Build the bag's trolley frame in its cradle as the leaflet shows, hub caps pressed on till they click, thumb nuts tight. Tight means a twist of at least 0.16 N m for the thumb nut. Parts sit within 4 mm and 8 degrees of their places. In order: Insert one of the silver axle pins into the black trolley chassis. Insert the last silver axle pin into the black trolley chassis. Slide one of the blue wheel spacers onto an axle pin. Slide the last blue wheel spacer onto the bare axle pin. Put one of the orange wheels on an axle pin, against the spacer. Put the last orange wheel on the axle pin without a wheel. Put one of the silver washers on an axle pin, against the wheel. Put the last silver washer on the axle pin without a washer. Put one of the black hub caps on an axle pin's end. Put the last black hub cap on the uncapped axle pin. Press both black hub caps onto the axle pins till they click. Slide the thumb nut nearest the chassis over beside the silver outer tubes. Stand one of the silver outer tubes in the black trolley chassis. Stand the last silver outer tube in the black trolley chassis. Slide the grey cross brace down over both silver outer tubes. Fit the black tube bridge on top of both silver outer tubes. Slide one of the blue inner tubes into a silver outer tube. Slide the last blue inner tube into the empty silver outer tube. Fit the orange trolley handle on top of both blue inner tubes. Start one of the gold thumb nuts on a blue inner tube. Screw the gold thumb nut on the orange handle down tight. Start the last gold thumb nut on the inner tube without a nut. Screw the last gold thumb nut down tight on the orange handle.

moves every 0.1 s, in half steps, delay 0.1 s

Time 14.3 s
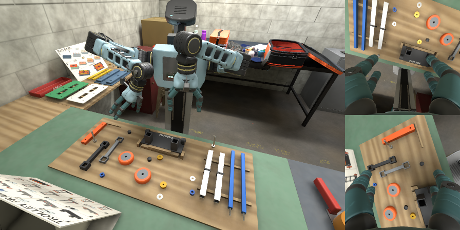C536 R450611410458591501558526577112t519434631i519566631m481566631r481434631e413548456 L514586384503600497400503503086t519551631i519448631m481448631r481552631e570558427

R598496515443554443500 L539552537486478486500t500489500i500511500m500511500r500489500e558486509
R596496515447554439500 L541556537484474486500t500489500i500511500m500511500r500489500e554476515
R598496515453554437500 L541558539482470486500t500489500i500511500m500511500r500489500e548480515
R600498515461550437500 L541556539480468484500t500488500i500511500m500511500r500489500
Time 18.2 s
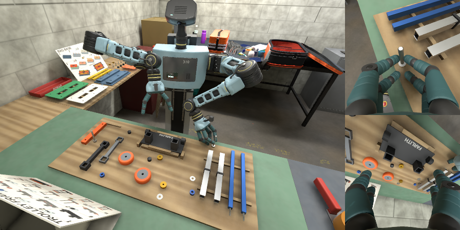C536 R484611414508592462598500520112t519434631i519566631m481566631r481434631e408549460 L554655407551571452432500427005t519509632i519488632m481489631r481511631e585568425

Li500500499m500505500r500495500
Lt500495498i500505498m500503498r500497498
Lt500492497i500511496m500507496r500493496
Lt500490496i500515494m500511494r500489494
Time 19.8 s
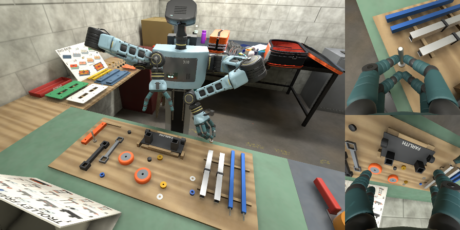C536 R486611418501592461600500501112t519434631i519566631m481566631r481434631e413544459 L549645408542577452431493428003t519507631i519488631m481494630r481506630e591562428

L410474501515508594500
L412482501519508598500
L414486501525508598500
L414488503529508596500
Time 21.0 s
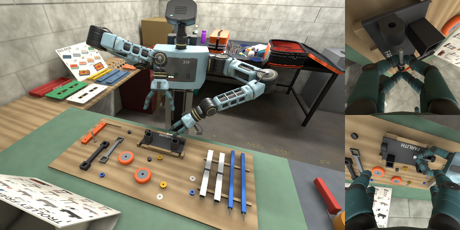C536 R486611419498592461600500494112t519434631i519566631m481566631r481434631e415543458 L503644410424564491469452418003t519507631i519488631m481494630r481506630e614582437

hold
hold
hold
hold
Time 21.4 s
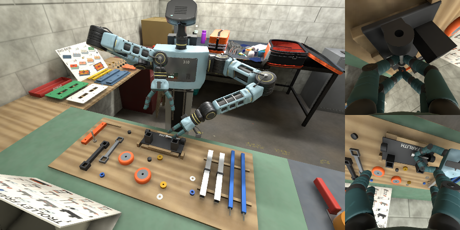C536 R487611419498592461600500494112t519434631i519566631m481566631r481434631e415543458 L503647410423563491471452417003t519507631i519488631m481494630r481506630e613585437

hold
hold
hold
R498498502
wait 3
R500500504
L502500502500502502500
L504500500502504506500
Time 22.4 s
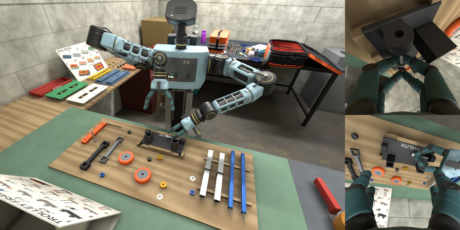C536 R486611419498592461600500494112t519434631i519566631m481566631r481434631e415543458 L503647410423563491471452417003t519507631i519488631m481494630r481506630e613585437

L508500498
L512500498
L514498498500500502500
L514500500
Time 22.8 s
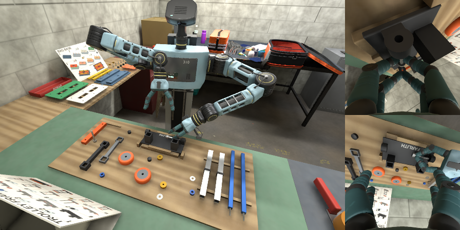C536 R486611419498592461600500494112t519434631i519566631m481566631r481434631e415543458 L504647409421561493471452417003t519507631i519488631m481494630r481506630e614586438

L514500500
L514498498
L512498498
L512498498
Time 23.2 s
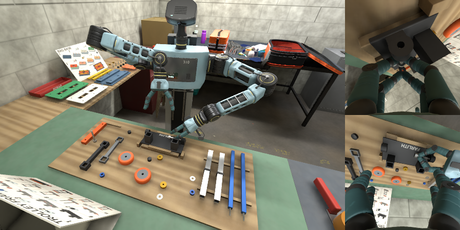C536 R486611420498592461600500494112t519434631i519566631m481566631r481434631e415543458 L506647409421561492471452417003t519507631i519488631m481494630r481506630e616587440

L514500498
L514498498
hold
hold
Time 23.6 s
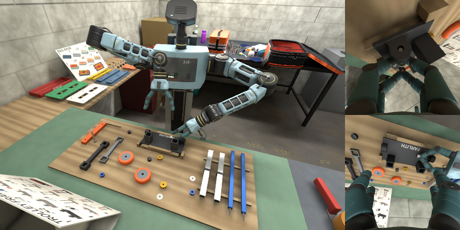C536 R486611419498592461600500494112t519434631i519566631m481566631r481434631e415543458 L509647408421561492471452417003t519507631i519488631m481494630r481506630e618588442

hold
hold
Lt500496498i500508497m500505497r500495497
Lt500501500i500501500m500501500r500501500
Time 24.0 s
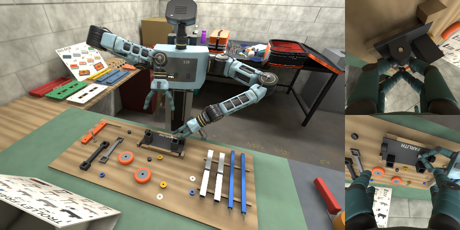C536 R486611419498592461600500494112t519434631i519566631m481566631r481434631e415543458 L509647408421561492471452417003t519507631i519488631m481494630r481506630e618588442

Lt500502500i500498500m500498500r500502500
Lt500504500i500496500m500496500r500504500
Lt500510499i500490499m500490500r500509500
Lt500509500m500490501r500509501
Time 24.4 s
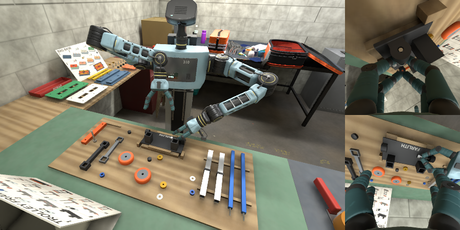C536 R486611420498592461600500494112t519434631i519566631m481566631r481434631e415543458 L509647408421561492471452417008t519510631i519486632m481492630r481508630e618588442

L500500502i500497500r500507501
Li500501500
Lm500498500r500502500
hold
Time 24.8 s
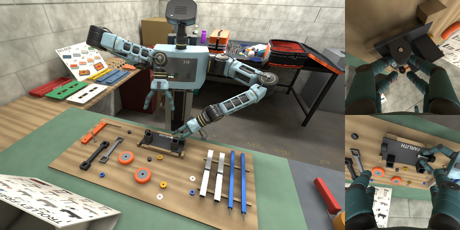C536 R486611419498592461600500494112t519434631i519566631m481566631r481434631e415543458 L509647408421561492471452417022t519519631i519480631m481483631r481517631e618588442

Li500501500m500499500r500501500
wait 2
L492482506502498494500t500501500i500499500m500498500r500502500e490476488
L482468510506498486500e480452476
L460464523514492466500e445422451
L444474531521486448500e401410431
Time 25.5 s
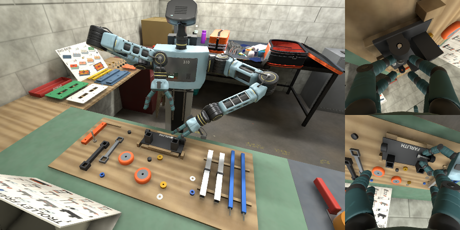C536 R486611419498592461600500494112t519434631i519566631m481566631r481434631e415543458 L508645408423563493470454417023t519519631i519481631m481481631r481519631e617584441

L434490535523480432500
L434504533521476428500
L450518527515480440500
L472522518509486462500
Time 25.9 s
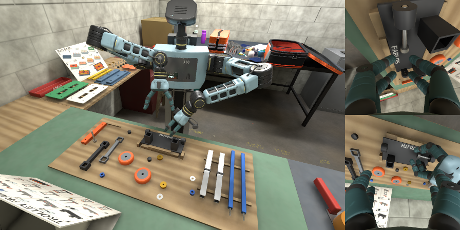C536 R486611419498592461600500494112t519434631i519566631m481566631r481434631e415543458 L499643414449586496466476409023t519520631i519480631m481480631r481520631e598570429

hold
Rm500507497
Ri500505498m500511496
Ri500506498m500513496
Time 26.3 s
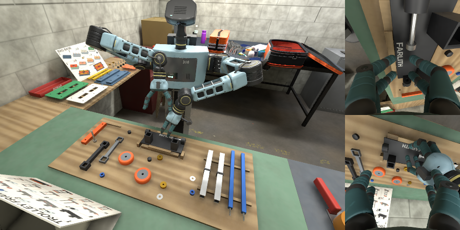C536 R486611420498592461600500494111t519434631i519562633m481557634r481434631e415543458 L496646415463593498469485406023t519520631i519480631m481480631r481520631e588568426

Ri500507497m500514495
Ri500507497m500516494
R492496504t500512500i500492499m500498497r500512500
R474496510i500491499m500496497
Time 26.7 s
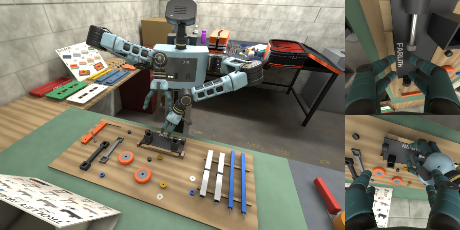C536 R486611420497592461600500494112t519434631i519563632m481559634r481434631e415543458 L496646415462593498469485406023t519520631i519480631m481480631r481520631e588568426

R446498505t500511500i500490500m500494498r500511500 L498502502
R424502485t500511499i500490499m500490499r500510499e439530543
R417504457t500511500i500490500m500489500r500511500e445534539 L498504502500500496500
R429504431t500511500i500489500m500489500r500511500 L500510502500498494500
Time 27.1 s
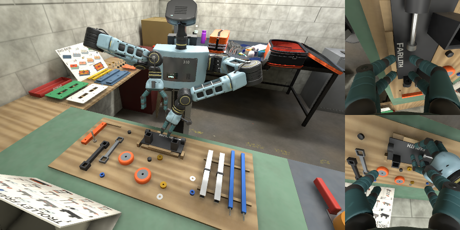C536 R479611420498592461600499495087t519449631i519552632m481553631r481448631e407546463 L496646416464593497468485406023t519520631i519480631m481480631r481520631e587567426

R447504421t500512500i500489500m500488500r500512500 L510514498
R463502427t500512500i500489500m500489500r500511500 L526510494
R477502448t500512500i500489500m500489500r500511500 L542504487
Rt500512500i500488500m500488500r500512500 L552500487
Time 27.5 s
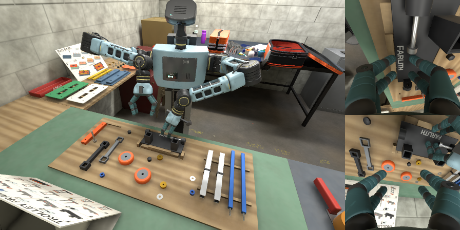C536 R468612407499592462600499495059t519464631i519539631m481539631r481461631e402551466 L497648415466594497469486406023t519520631i519480631m481480631r481520631e586568426

R498498492t500505500i500488500m500488500r500512500 L554498485
Rt500504500i500495500m500495500r500506500 L552498487
Rt500501500i500498500m500498500r500502500 L538490489
Rt500507499i500492498m500492498r500508498 L520474496
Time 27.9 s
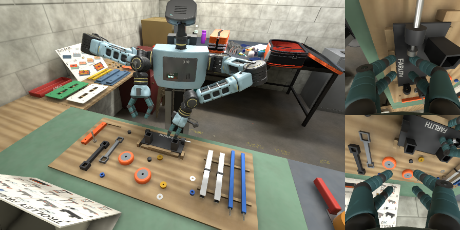C536 R466612404498592461600499494037t519474631i519527632m481527631r481474632e402552465 L505648412466594497469486406023t519520631i519480631m481480631r481520631e594568428

Rt500501499i500498499m500498499r500502499 L514452500
Rt500499500i500498500m500498500r500501500 L526430502500500498500
L548418501
Rt500499500 L570418499
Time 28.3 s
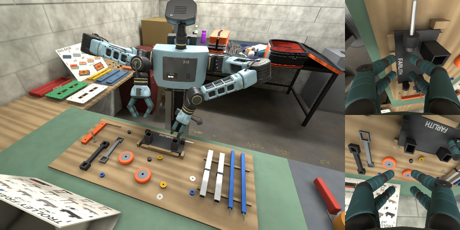C536 R466612404498592461600500494031t519477631i519524631m481524631r481477631e402552465 L509642412466594497469486406023t519520631i519480631m481480631r481520631e599566430

L574430497
L568446497e557488541
L548464497e536490529
hold
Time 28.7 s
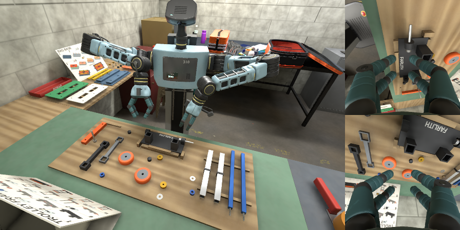C536 R467612404498592461600500494032t519476631i519524631m481524631r481476631e402552465 L521629411466594497469486406023t519520631i519480631m481480631r481520631e610562438

hold
L502498502
hold
hold
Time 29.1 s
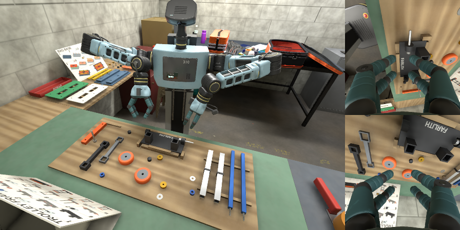C536 R466612404498592461600500494032t519476631i519524631m481524631r481476631e402552465 L524627411467594497469486406023t519520631i519480631m481480631r481520631e612561440

B500500499
B501503492
B502509478
B503516462
B504522447
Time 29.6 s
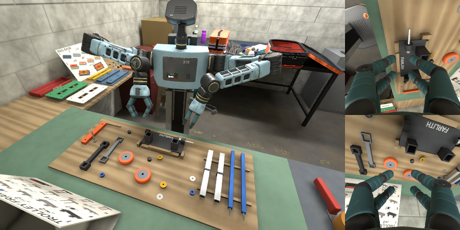C536 R464612405497592461600499492032t519476631i519524631m481524631r481476631e403552467 L522627410467594498466486407023t519520631i519480631m481480631r481520631e612561437

B506526437
B507529430
B507530427
B507530427
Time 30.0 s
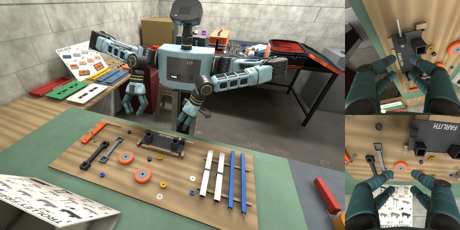C536 R457612412490592462597500475032t519476631i519524631m481524631r481476631e406552484 L514627407467594504451486414023t519520631i519480631m481480631r481520631e607561417

B506528432
B505524441
B504519454
B503513469
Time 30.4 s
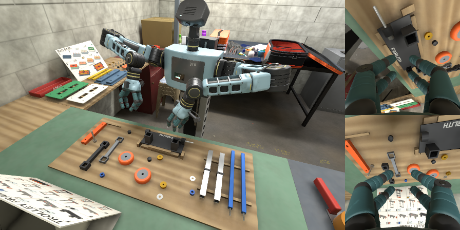C536 R449612421483592465590500456032t519476631i519524631m481524631r481476631e414552502 L505627405468594510435486425023t519520631i519480631m481480631r481520631e597561397

B501506485
hold
hold
hold
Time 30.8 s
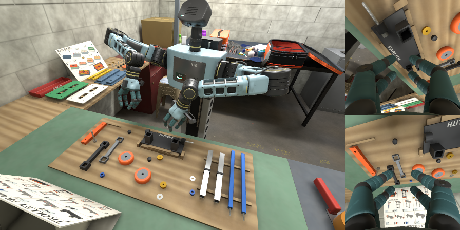C536 R447612423481592466587500451032t519476631i519524631m481524631r481476631e417552507 L502627404469594512431486429023t519520631i519480631m481480631r481520631e594561392

hold
hold
R490506494506492508500 L498490510502488500500
R476516486512480516500 L496480520504474500500
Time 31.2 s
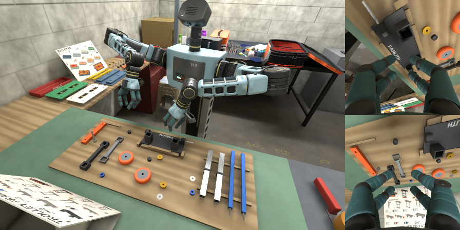C536 R447612424481592466587500451032t519476631i519524631m481524631r481476631e417552507 L502627404469594512431486429023t519520631i519480631m481480631r481520631e594561392

R460526479524466526500 L492468532506452500500
R452532473535452536500 L491462536508436500500
R450534471545442541500 L489458540510422502500
R450532469551436543500 L489458540514414504500e484452516
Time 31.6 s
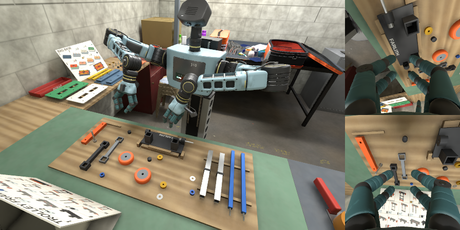C536 R441616421475593474593516467032t519476631i519524631m481524631r481476631e418552501 L500623408467594507449489415023t519520631i519480631m481480631r481520631e593558393

R452532471555434539500 L489458540514414506500
R454530471559432537500e539498421 L489458540516418508500
R454530473562434533500 L491462538512432508500
R454530473566434531500 L492466534510448506500
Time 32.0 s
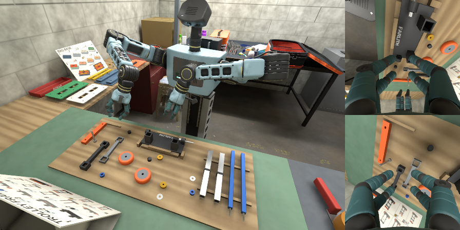C536 R432621416460591491591540513032t519476631i519524631m481524631r481476631e423552488 L498615415463593497496495400023t519520631i519480631m481480631r481520631e590549396

R454532473570436525500 L496478522506468504500
R454534473572438521500 L498490512
R452536471574440517500
R448540471574442513500
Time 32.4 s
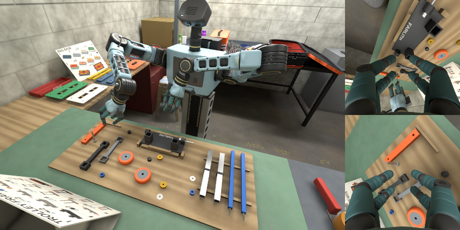C536 R424627411447584509570537561032t519476631i519524631m481524631r481476631e430555475 L497611419462592492520499402023t519520631i519480631m481480631r481520631e588545398

R444548471570448509500
R442556477562456507500e541582441
R450560487542470505500
R462556497
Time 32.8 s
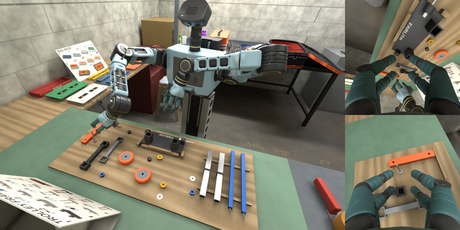C536 R414634406438574525546508589032t519476631i519524631m481524631r481476631e438565463 L497611419462592492521500402023t519520631i519480631m481480631r481520631e588545398

R478538502506494502500
R490518504 L500498504
hold
hold
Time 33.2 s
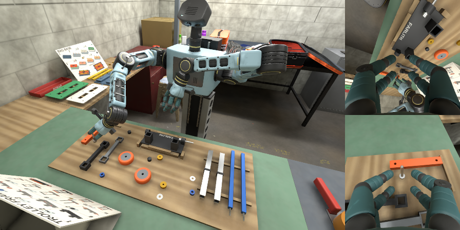C536 R409642406435571528540499592032t519476631i519524631m481524631r481476631e439573461 L497611419462592492520500402023t519520631i519480631m481480631r481520631e588545398

hold
R492520504t500504500i500495500m500495500r500505500e494526502
R482540508e490542504
R476558512t500504501i500495500m500495500r500505500e488550506
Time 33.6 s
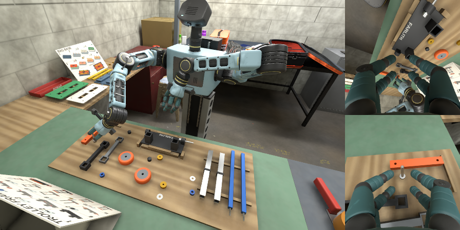C536 R408643406435571528539500592028t519478631i519522631m481522631r481478631e439573461 L497611419462592492520500402023t519520631i519480631m481480631r481520631e588545398

R474560514t500504501i500495500m500495500r500505500
R480550512t500505500i500495500m500495500r500505500
R486534508t500506500i500495500m500495500r500505500
R494518504t500506500i500495500m500495500r500505500
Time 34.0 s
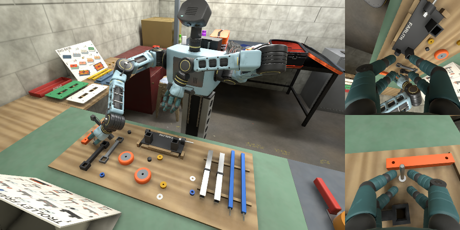C536 R404653407435571528540500592016t519483631i519516631m481516631r481484631e437581462 L497611419462592492520500402023t519520631i519480631m481480631r481520631e588545398

Rt500505500i500495500m500495500r500505500
Rt500506500i500495500m500495500r500505500
Rt500506500i500495500m500495500r500505500
Rt500501500i500499500m500495500r500505500
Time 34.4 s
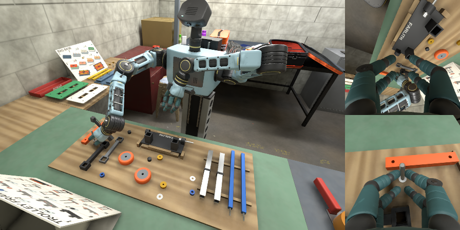C536 R404655408435571528539500592005t519490632i519511632m481510631r481490631e438583462 L497611419462592492520500402023t519520631i519480631m481480631r481520631e588545398

Rm500495500r500505500
Rt500505498i500494498m500497499r500503499
Rt500509497i500489496m500493496r500507496
Rt500511495i500485493m500489493r500511493
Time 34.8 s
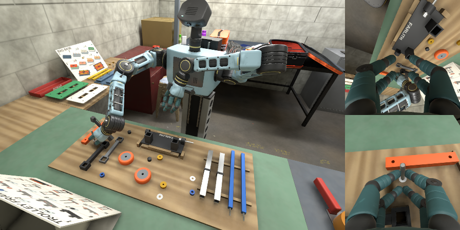C536 R404655407435571528539500592004t519491632i519511632m481507631r481493631e438583462 L497611419462592492520500402023t519520631i519480631m481480631r481520631e588545398

Ri500484493m500489494r500511494
Rt500509496
hold
R502486504
